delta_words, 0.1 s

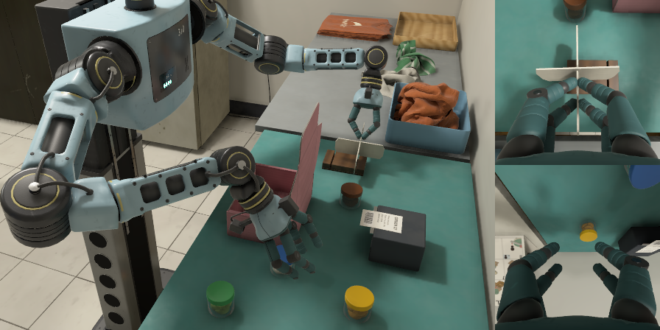R 106 612 622, 61 77 -20, 31 0 95, 49, tips 19 -33 131, 19 32 131, -19 32 131, -19 -32 131. L 334 676 1183, -16 87 -47, -95 0 32, 0, tips 19 7 130, 19 -7 130, -19 -6 131, -19 8 130. Base. Camera 767, 0 55 83, 100 0 0

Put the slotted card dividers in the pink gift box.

R right 0 open 1t500500500i500500500m500500500r500500500 L left 6 up 2 away 2t500494498i500509496m500512494r500490495 B500500500
